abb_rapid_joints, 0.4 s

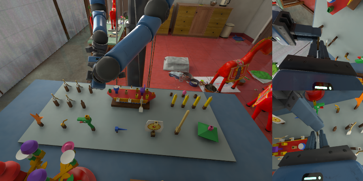R joints -16 -27 112 -15 -40 -157, 412 -158 163, 72 4 -69, 3 -100 -3, 16. L joints -29 36 41 44 -91 -53, 440 -164 186, -50 -51 -70, 80 4 -60, 11. Torso joints 841. Base. Camera 869 53 560, -72 -3 -69, -7 100 4
T_ROB_R: MoveAbsJ [-15.9,-27.4,111.7,-14.6,-39.6,-157.4], vmax, fine, tool0;
T_ROB_R: g_MoveTo 16.1;
T_ROB_L: MoveAbsJ [-29.4,35.9,40.5,43.7,-91.2,-52.7], vmax, fine, tool0;
T_ROB_L: g_MoveTo 11.5;
Set_torso [840.9];
Set_base [0.0,0.0,0.0];

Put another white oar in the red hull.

T_ROB_R: MoveAbsJ [-16.8,-29.4,114.5,-15.2,-40.7,-156.6], vmax, fine, tool0;
T_ROB_L: MoveAbsJ [-29.4,35.8,40.7,43.7,-91.2,-52.7], vmax, fine, tool0;
T_ROB_L: g_MoveTo 7.6;
